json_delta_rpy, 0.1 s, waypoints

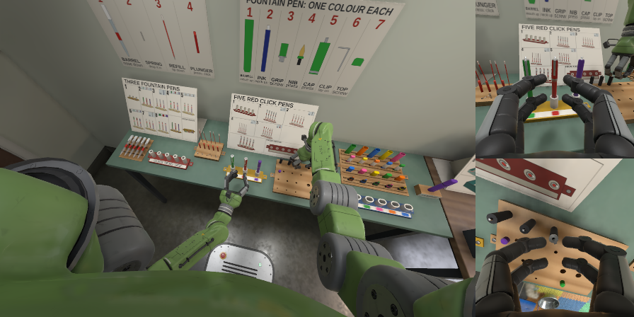R 602 -203 45, -1 0 -100, 36 -93 0, 21, tips 18 -19 131, 18 18 131, -18 18 131, -18 -19 131. L 447 82 98, 99 -15 -2, -15 -99 0, 25, tips 18 20 147, 18 -21 146, -18 -20 146, -18 21 147. Base. Camera 100 15 838, 51 11 -86, 22 -98 0

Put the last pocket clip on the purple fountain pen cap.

{"right": {"position": {"x": -0.1, "y": 0.8, "z": -4.8}, "rotation": {"roll": 0.0, "pitch": -0.4, "yaw": 0.0}, "grip": 0.16, "index": {"index_x": 0.0, "index_y": -0.5, "index_z": -0.7}, "middle": {"middle_x": 0.0, "middle_y": -0.5, "middle_z": -0.1}, "ring": {"ring_x": 0.0, "ring_y": -0.1, "ring_z": -0.1}}, "left": {"position": {"x": -0.3, "y": 0.1, "z": 0.2}, "rotation": {"roll": 0.0, "pitch": 0.6, "yaw": -0.3}, "grip": 0.19, "index": {"index_x": 0.0, "index_y": -0.1, "index_z": -0.1}, "middle": {"middle_x": 0.0, "middle_y": 0.1, "middle_z": 0.0}, "ring": {"ring_x": 0.0, "ring_y": -0.1, "ring_z": 0.0}}, "base": {"forward": 0.0, "left": 0.1, "turn_left": 0.0}}
